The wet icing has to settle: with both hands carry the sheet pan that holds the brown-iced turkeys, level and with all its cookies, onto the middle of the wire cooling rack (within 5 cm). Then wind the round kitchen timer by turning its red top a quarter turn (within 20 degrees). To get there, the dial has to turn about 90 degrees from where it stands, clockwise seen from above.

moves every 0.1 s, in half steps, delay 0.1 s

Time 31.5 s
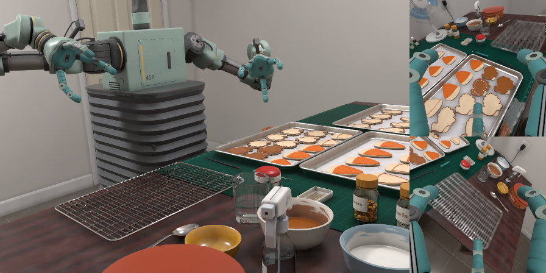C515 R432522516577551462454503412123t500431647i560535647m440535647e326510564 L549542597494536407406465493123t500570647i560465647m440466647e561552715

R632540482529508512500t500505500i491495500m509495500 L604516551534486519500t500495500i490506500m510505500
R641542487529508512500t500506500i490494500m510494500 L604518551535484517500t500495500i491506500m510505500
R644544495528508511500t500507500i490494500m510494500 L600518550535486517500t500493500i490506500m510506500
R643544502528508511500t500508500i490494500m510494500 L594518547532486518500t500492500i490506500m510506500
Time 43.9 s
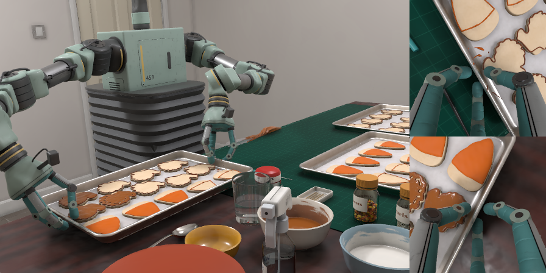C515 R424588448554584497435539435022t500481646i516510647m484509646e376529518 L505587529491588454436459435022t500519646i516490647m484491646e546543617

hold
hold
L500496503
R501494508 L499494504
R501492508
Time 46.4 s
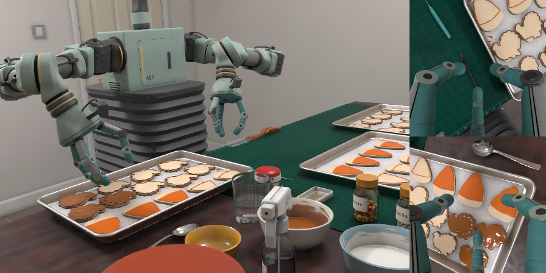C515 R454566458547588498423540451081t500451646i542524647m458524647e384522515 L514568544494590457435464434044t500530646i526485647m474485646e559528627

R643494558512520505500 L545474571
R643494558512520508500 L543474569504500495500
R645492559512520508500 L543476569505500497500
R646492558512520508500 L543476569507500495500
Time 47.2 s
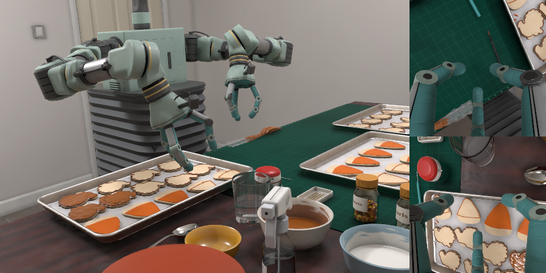C515 R497565475541591501412539474081t500451646i542524647m458524647e416522512 L527561565499592462433471432044t500530646i526485647m474485646e569521644

R643492558510518506500 L543476569504500495500
R639492557510518506500 L542476568507500495500
R626492550510518506500 L537478561
R605494543509514505500 L532480552
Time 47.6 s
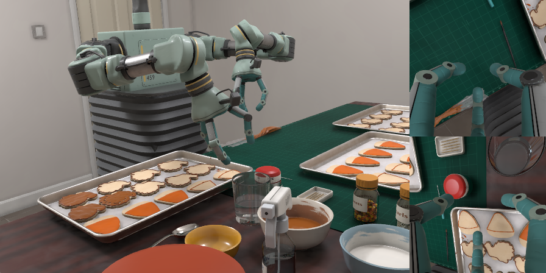C515 R518565483538593503409537484081t500451646i542524647m458524647e436519516 L534558575501593464432474431044t500530646i526485647m474485646e573517654

R576496534505512504500 L523486538503500497500
R545496521 L513490525
hold
hold
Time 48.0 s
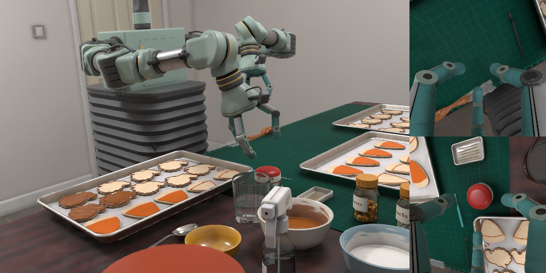C515 R530564488535593503407536491081t500451646i542524647m458524647e447518520 L538556580502594465432475431044t500530646i526485647m474485646e574516658

hold
hold
hold
hold
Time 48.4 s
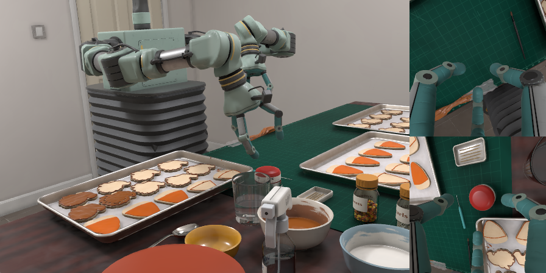C515 R530564488536593503407536491081t500451646i542524647m458524647e447518520 L538556581502594465432476431044t500530646i526485647m474485646e574516658

hold
R496498502 L498498499
hold
R496498502
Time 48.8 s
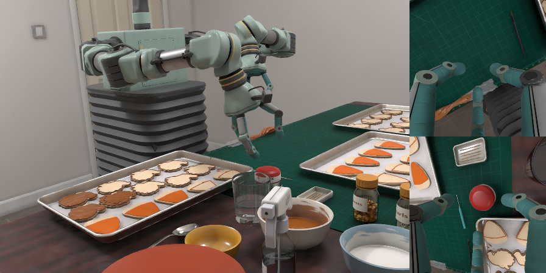C515 R530564488536593503407536491081t500451646i542524647m458524647e447518520 L538556581502594465432476431044t500530646i526485647m474485646e574516658

hold
hold
R505512504
R513528506
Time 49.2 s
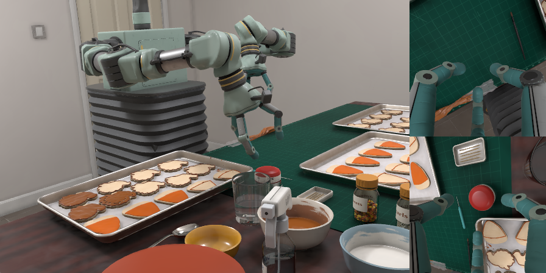C515 R530564488536593503407536491081t500451646i542524647m458524647e447518520 L538556580502594465432476431044t500530646i526485647m474485646e574516658

R523552507
R528568508
R526572507
R519568506
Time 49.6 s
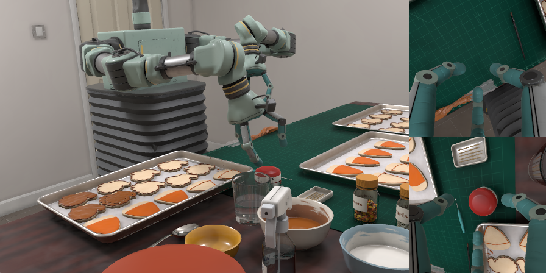C515 R534572488536593503407536491081t500451646i542524647m458524647e452522522 L538556580502594465432476431044t500530646i526485647m474485646e574516658

R512556505
R507546504
R503530505
hold
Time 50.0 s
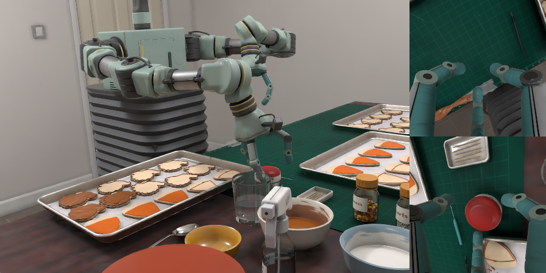C515 R536581489535593503407536491081t500451646i542524647m458524647e455526525 L538556580502594465432476431044t500530646i526485647m474485646e574516658

hold
hold
hold
hold
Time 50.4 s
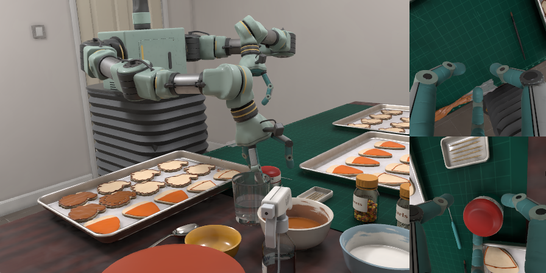C515 R536583489536593503407536491081t500451646i542524647m458524647e455527525 L538556580502594465432476431044t500530646i526485647m474485646e574516658

hold
hold
hold
hold
Rt500505500i496498500m504498500
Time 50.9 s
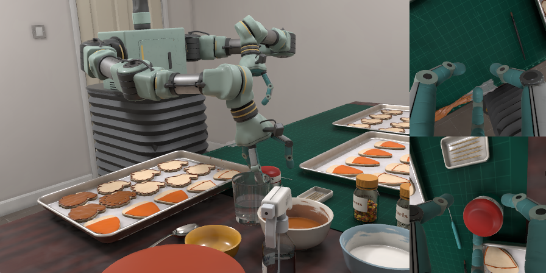C515 R536583489536593503407536491081t500451646i542524647m458524647e455527525 L538556580502594465432476431044t500530646i526485647m474485646e574516658

hold
Rt500505500i496498500m504498500
Rt500505500i496497500m504497500
Rt500505500i496497500m504497500
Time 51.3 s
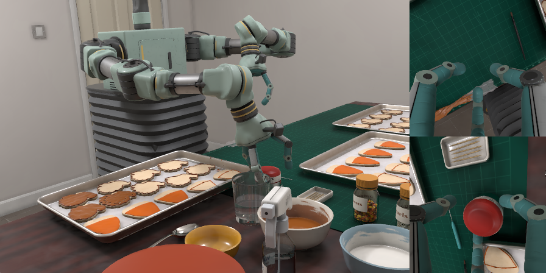C515 R536583489536593503407536491072t500456646i538522647m462522647e455527525 L538556580502594465432476431044t500530646i526485647m474485646e574516658

Rt500505500i495497500m504497500
Rt500505500i499500500m505498500
Rt500505500m501500500
Rt500505501
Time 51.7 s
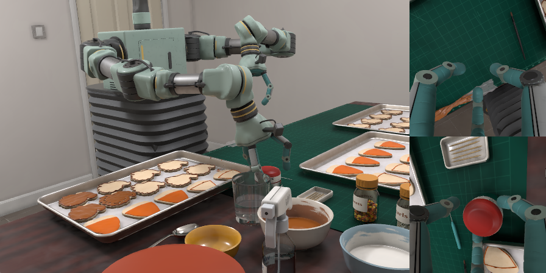C515 R536583489536593503407536491064t500462646i536521647m464520647e455527525 L538556580502594465432476431044t500530646i526485647m474485646e574516658

Rt500504500
Rt500505500
Rt500506500
hold
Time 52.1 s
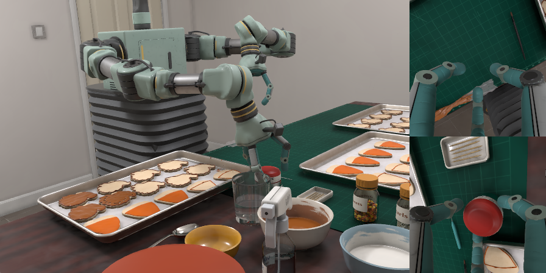C515 R536583489536593503407536491061t500468647i537521647m464521647e455527525 L538556580502594465432476431044t500530646i526485647m474485646e574516658

Rt500505500
Rt500506500
Rt500505498i493496498m507496498
Rt500509496i486492496m514492496
